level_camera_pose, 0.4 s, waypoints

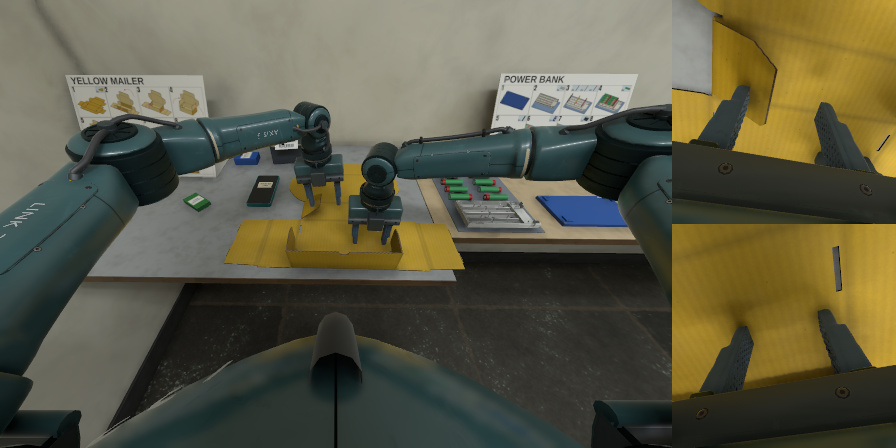R 83 422 361, 0 100 2, 100 0 -4, 60. L -29 385 462, 10 99 -1, 99 -10 -3, 60. Base. Head 0 46. Camera 437, 0 72 70, 100 0 0
R521606340500600502600500496060 L493596366510599499599490497060 B500500500 E500500

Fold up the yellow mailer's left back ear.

R521609340503600501600497496060 L496603366510599499599490497060
